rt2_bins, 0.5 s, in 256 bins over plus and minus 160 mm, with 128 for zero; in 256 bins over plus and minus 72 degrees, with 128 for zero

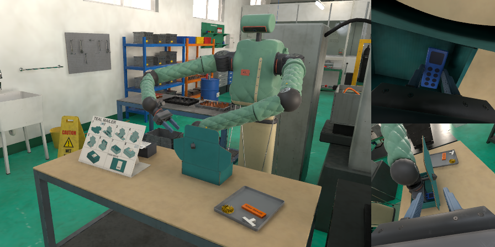R 765 -228 267, 1 83 -56, 100 -4 -4, 50. L 689 -119 59, 0 0 -100, -4 -100 0, 43. Base. Camera 2020 575 745, -83 -48 -29, -51 86 2

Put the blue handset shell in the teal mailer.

0 128 127 128 128 128 128 139 128 128 104 128 128 128 179 128 128 128
